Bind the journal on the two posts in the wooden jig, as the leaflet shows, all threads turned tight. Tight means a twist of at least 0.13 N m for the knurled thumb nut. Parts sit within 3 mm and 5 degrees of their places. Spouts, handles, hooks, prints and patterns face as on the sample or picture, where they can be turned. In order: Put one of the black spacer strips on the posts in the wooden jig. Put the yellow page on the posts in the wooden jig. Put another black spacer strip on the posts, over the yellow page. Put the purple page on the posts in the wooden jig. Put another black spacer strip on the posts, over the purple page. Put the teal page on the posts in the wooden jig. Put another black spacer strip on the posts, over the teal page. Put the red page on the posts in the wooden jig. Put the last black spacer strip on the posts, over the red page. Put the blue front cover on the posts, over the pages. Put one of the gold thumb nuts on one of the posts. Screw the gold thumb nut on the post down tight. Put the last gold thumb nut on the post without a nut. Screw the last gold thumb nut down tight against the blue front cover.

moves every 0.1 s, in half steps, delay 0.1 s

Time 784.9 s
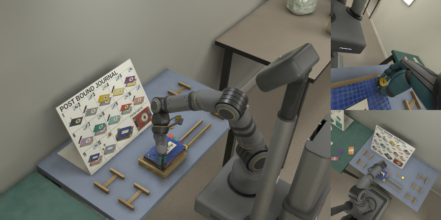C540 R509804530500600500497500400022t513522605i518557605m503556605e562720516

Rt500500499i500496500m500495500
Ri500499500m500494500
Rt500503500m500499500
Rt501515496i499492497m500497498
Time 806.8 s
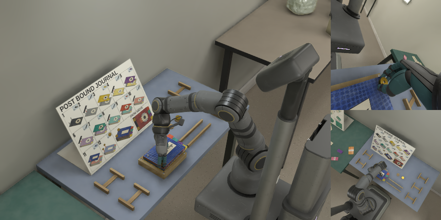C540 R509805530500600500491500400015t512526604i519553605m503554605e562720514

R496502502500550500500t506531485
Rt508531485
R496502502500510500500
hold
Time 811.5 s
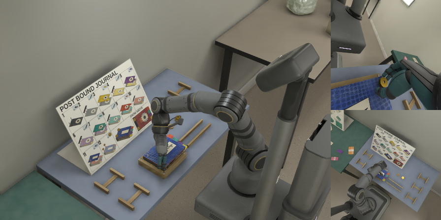C540 R509805530500600500497500400030t512518604i518560605m503560605e561721514

hold
Ri500496500
Rt500503500i500497500m500495500
Rt500503500i500496500m500495500
Rt500503500i500496500m501500500
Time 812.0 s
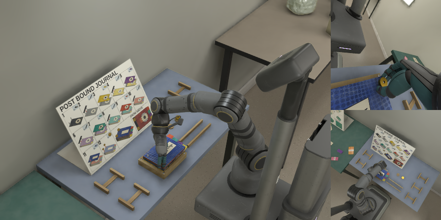C540 R509805530500600500497500400021t513522604i518556605m503555605e561721514

Rt500504500i500496500
Rt501510497i500495498m500495498
Rt502519494i499489496m500490497
Rm500491497
Rt502520493i499487496m501491497
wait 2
Rm500491496
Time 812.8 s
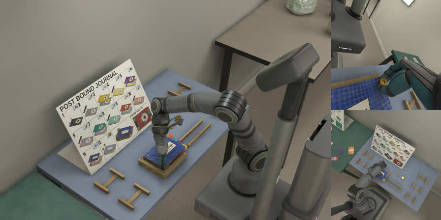C540 R509805530500600500497500400016t513525604i517553605m503553605e561721514

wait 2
R498502504500512500500
R494502504500526500500
R494502504500546500500t502521492i499487495
R496502504500560500500t503524490i499484494m501490496e546480506
R496502504500550500500t504527488i499482493m501489496
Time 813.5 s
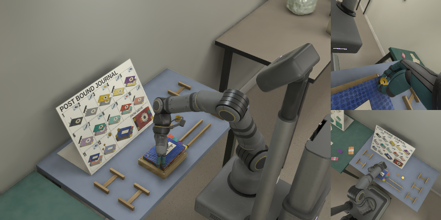C540 R509805530500600500484500401015t512525604i518553605m503553605e563720514

Rt506528487i499481492
Rm500489495
hold
hold
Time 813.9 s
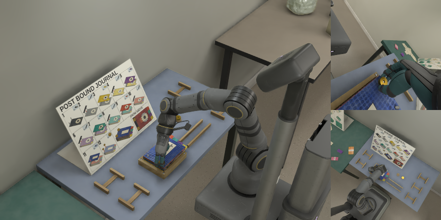C540 R509805530500600500464500407014t510526603i519553605m504553605e568718515

R496502504500518500500
R496502504500530500500
R496502504500528502500t508528487i497481491
hold
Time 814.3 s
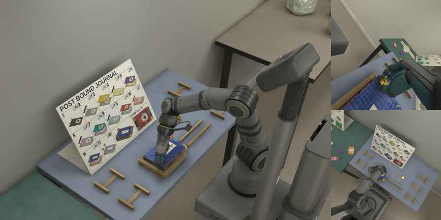C540 R509805530501600499456500410014t509526603i520553605m503552605e571717516

hold
Rt512528487i499482492
hold
Rt510522491i500486495m501492497
Rt503508498i500495499m500497499
Rt499500500i500501500m500501500
Rt499499500i499501500m500501500
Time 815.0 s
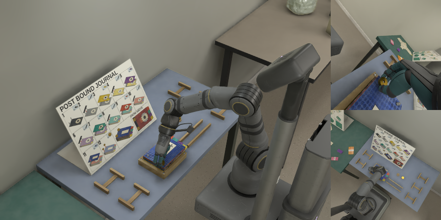C540 R509805530500600500451500413015t508525603i518553605m503553605e573716517

Rt500498500i499501500m500502500
Rt499497500i499501500m500502500
Rt500493500i499505500m500506500
Rt502488501i500511500m500509500
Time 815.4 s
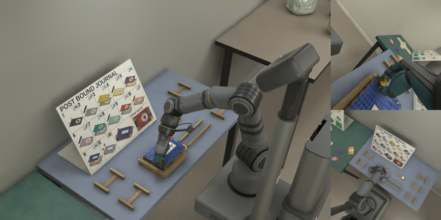C540 R508805530500600500450500413019t509524603i517556605m503555605e573716517

Rt503487501i500511500
Rt504488501i501505500m501505500
Rt504490501i501499500
Rt504492500
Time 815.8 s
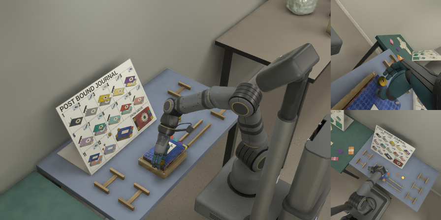C540 R508805530500600500450500413038t511514604i517566605m503563605e573716517

R502502502t503494500
Rt503496500
Rt502499501
Rt501500501
Rt501502501
Rt500502500
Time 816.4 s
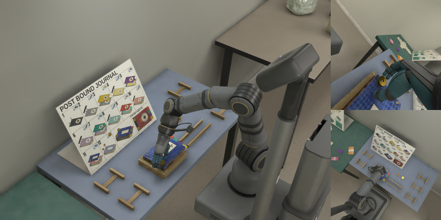C540 R508805530500600500450500413042t514509604i518564605m504564605e573716517

R500500502t500503500
R500488502500500500500t500504500
R500472502
R500454502t499503500
R502446502
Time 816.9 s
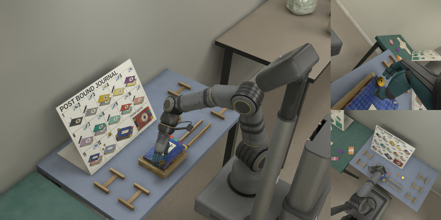C540 R508802530500600500450500413038t514513605i518564605m504564605e575716518

R502446500
R500454500
R500470502
R500486502
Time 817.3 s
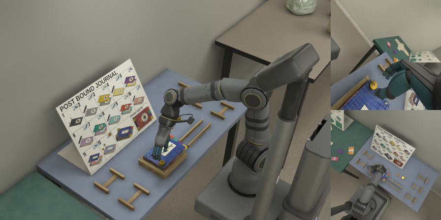C540 R508793530500600500450500413037t513514605i518564605m504564605e583714523

hold
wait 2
R500500504500502500500
R498502514500506498500
R497504532498514496500
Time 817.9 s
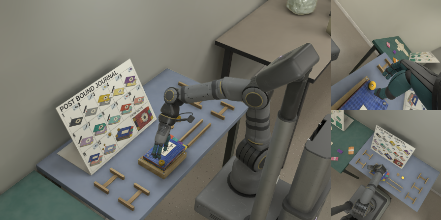C540 R508792530500600500450500413037t513514605i518564605m504564605e584714524

R494508556496526494500
R493512582496538494500
R496518608496548492500e425518472
R500522630496554494500e405528477
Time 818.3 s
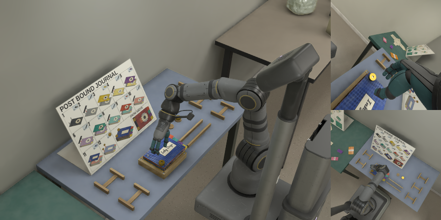C540 R508793538503600498439500421037t513514605i518564605m504564605e578715521

R509526650496558496500e392540492
R519530663498562500500e388550512
R534534673502562502500e391562532
R548536670504558502500e400570547
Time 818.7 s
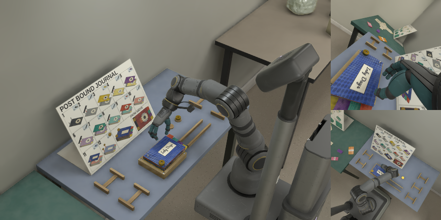C540 R508797559505600494418500442037t513514605i518564605m504564605e560721519

R559536662508552502500e412576561
R567536646508544504500e430576568
R568534624510536504500e448572568
R561530600508528502500e464562559
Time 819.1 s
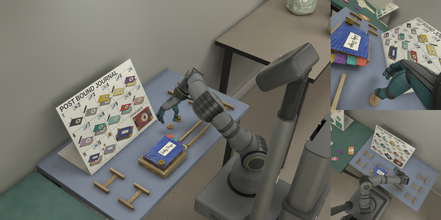C540 R517804592501600496403500476037t513514605i518564605m504564605e544734529

R548524570506520500500e477548545
R531514543504512500500e487530528
hold
R504502506
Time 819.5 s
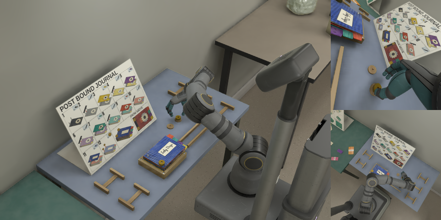C540 R526808605500600499401500490037t513514605i518564605m504564605e539743538

hold
hold
hold
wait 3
R502510500t500503499i500498500m500499500
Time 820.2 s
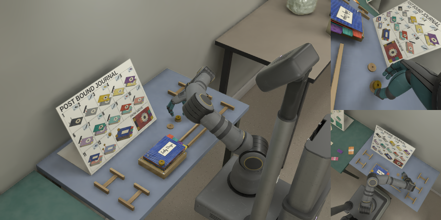C540 R527809607500600500400500491037t513514605i518564605m504564605e539744538

R502520500t500509499i500495500m500498500
R502526502t500504500i500498500m500499500
R502524502t499498500i500501500
R502518502
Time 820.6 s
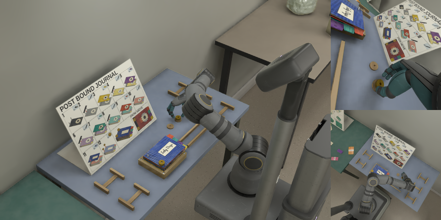C540 R527812607500600500400500491029t513520604i518561605m504563605e538745539

R500514500
hold
hold
hold
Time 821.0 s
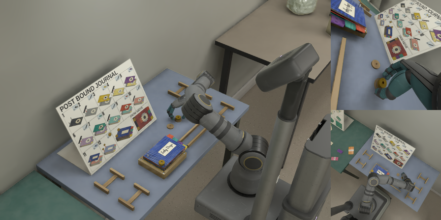C540 R527814607500600500400500491035t513515604i518563605m504563605e538745539

Rt500503500i500497500m500498500
Rt500505500i500495500m500495500
hold
Rt500504500i500495500m500495500
Rt500504500i500495500m500495500
Ri500495500m500495500
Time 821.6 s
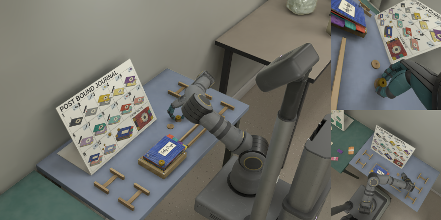C540 R527814607500600500400500491025t513520604i518558605m504558605e538745539

Rt500504500i500495500m500495500
Rt500504500i500495500m500495500
Rt500502499i500498499m500499499
Rt501508498i499495498m500498499
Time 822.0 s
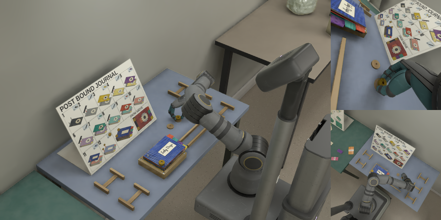C540 R527814607500600500400500491018t513522605i518553606m504553606e538745539

Rt501515496i499492497m500497498
Rt501516495i499491497m500496498
Rt501516495i500490497m500494498
hold
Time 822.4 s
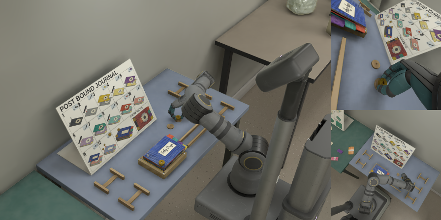C540 R527814607500600500400500491016t513524604i517552605m503553605e538746539

hold
hold
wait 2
R502492500
R500484500
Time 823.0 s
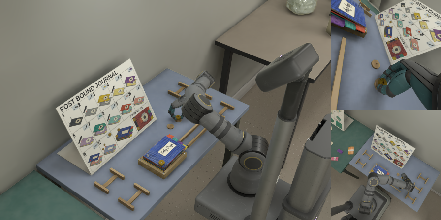C540 R527814607500600500400500491016t513524604i518552605m503553605e538746539

R498468496500498500500
R494456488500492500500
R485444468500482500500e505480472
R476442449500472500500e505476458
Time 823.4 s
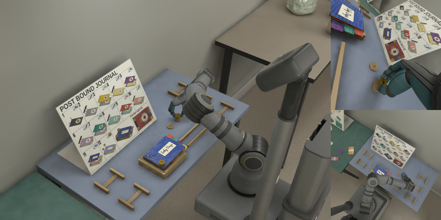C540 R527811606500600500400500490016t513524604i518552605m503553605e539743538

R466448429500464500500e504476448
R461458417500460500500e504476442
R459470411500458500500e504480442
R457478411498458500500e506484444
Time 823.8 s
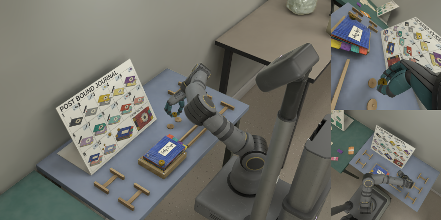C540 R521801595500600500404500470016t513524604i518552605m503553605e540739529

R457484413498458500500e506488448
R457488413498456500500e508490450
R459490413500456500500e508492450
R459494411500456500500e508494452
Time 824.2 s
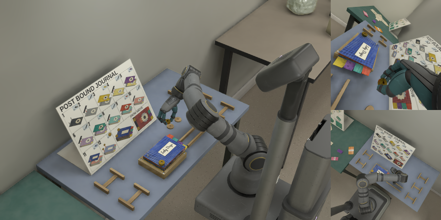C540 R514798579500600500415500447016t513524604i518552605m503553605e541737519

R459496411500458500500e513490456
R457498411498458500500e523480463
R455500409498458500500
R455502407498458500500
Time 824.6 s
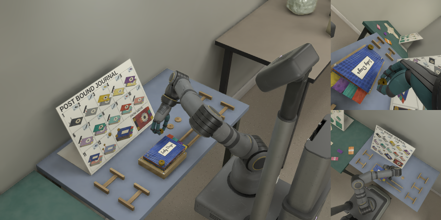C540 R508797565500600501430501429016t513524604i518552605m503553605e543735511

R457506407500460500500
R459510413500464500500
R468516431500474500500e501508470
R476518449e497510476
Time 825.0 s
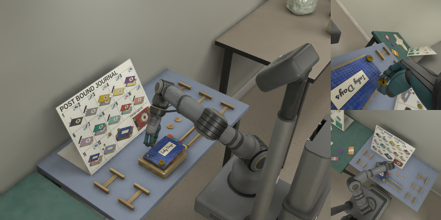C540 R499798547500600501452501412016t513524604i518552605m503553605e546733505

R487514472t501514496m501493497
R494506488498498502500
hold
hold
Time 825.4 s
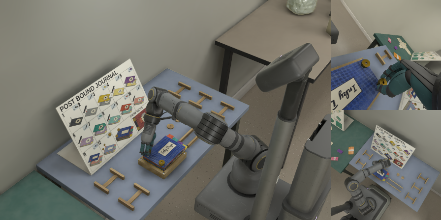C540 R496800540501600501458501409016t513524604i518552605m504553605e546735502

hold
R500502500
R500504496
hold
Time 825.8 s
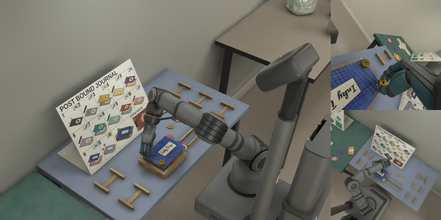C540 R496801540500600500458500409016t513524604i518552605m504553605e546734502

hold
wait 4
R500502502
R502504502
R502508502
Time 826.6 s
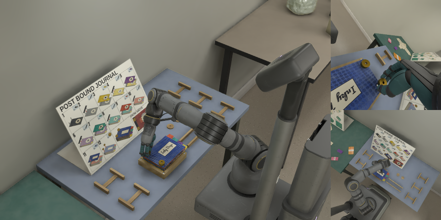C540 R496801539500600500458500409016t513524604i518552605m504553605e546735502

R502508502
hold
hold
hold
R500498502
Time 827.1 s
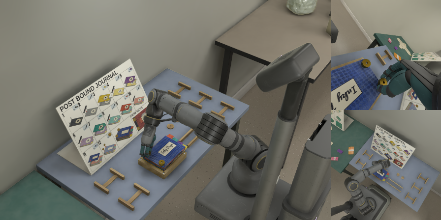C540 R496802539499600500458500409016t513524604i518552605m504553605e546735502

R500494502
R500494502
hold
R500496502
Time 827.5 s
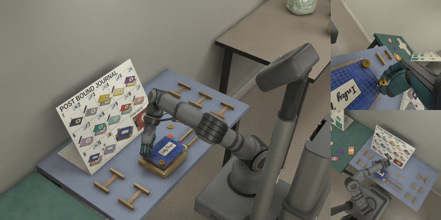C540 R496801539500600500458500409016t513524604i518552605m504553605e546734502

hold
hold
R500500504t502515496
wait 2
R502502502500500498500
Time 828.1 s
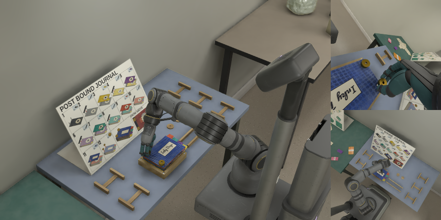C540 R496801539500600500458500409016t513524604i518552605m504553605e546734502

R502504502
R502508502
hold
hold
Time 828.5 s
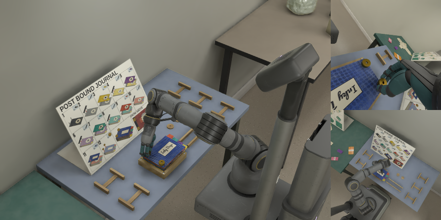C540 R496802539501600500458500409016t513524604i518552605m504552605e546735502

hold
hold
R500502502
hold
R500504502t502514496i499492497m500495498
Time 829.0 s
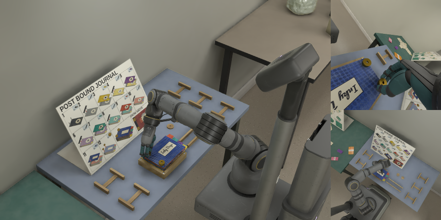C540 R496803539501600500458500409016t513524604i518552605m504552605e546735502

Rt501511497i499494498m500496498
Rt500504499i500498499m500499499
Rt500499500i500501500m500501500
Rt500499500m500501500
Rt500498500i500501500m500502500
Rt500498500i500502500m500502500
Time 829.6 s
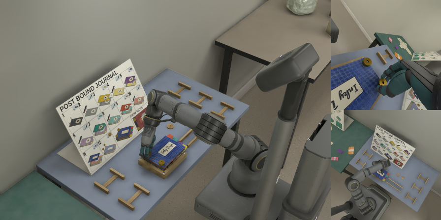C540 R496803540501600500458500409020t513521605i518554605m504554605e545735502

Rt500495500i500506500m500505500
Rt500496500m500505500
Rt500498500
hold
Rt500501500
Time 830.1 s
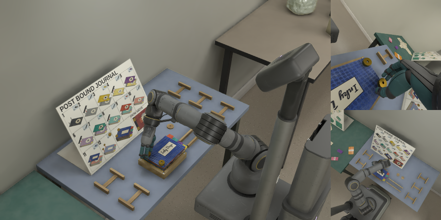C540 R496803540501600500458500409028t513518605i518559605m504559605e545735502

R500500502500490500500
R500500502500474500500i499501500
R500502502500448500500
R502500502498426500500e488498550
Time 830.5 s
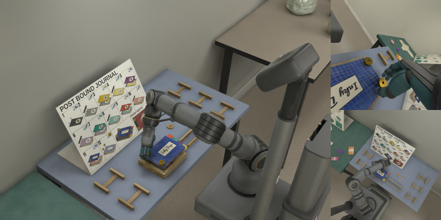C540 R496803539501600500464500407029t513518605i518560605m504560605e545735503

R502500504498412500500e494492566
R500498504498406500500e498490572
R498498504500404502500e496496564
R498496504500408502500t500503500i500498500m500498500e496500554
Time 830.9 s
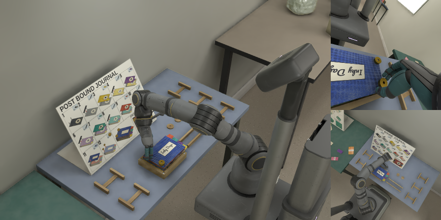C540 R496804540501600500519500402029t513519605i517560605m504560605e543735513

R500496504500428502500t500505500i500495500m500496500e497502540
R502498504500450500500t500505500m500496500
R502498504500472500500t500505500i500495500m500496500
Rt500499500i500495500m500496500
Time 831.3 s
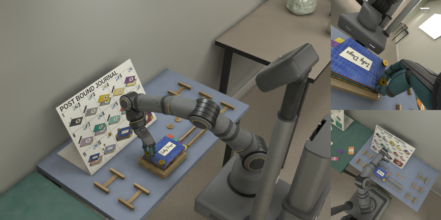C540 R496803540500600500558500418021t513523605i517556605m504556605e542735521

Ri501500500m500496500
Rt500504499i500498499m499500500
R500500502t500510498i500495498m500499499
R500500502500504500500e502496508
R500500502500516500500i500494499m500497499e509490516
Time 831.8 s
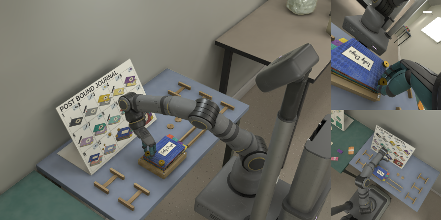C540 R496803540500600500560500420019t513523604i518555605m503555605e542736521

R502500502500534500500t501509498
R502502500500564500500i500493499
R502502500500592500500t501510498i499493498m500496499
R500500500500612500500
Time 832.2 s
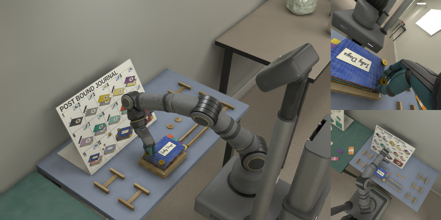C540 R496803540500600500550500413018t512525604i518554605m503555605e544733523

R500500500500622500500
R500500500500624500500t502511497i500493498
R500500500500626502500t502513496i500491497
R498500500500626502500
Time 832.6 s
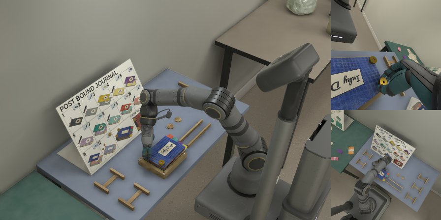C540 R496803540500600501485501401017t512524605i518554605m503554605e555724523

R498500500500626500500
R498500500500626500500
R498502502500622500500
R498500502500602500500
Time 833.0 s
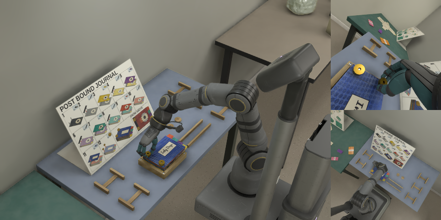C540 R496803539501600500415501447016t513525605i518553605m503554605e573716521

R498500504500578502500
R498500504502560502500m501495498
R498500504502554500500
R498500502500552500500
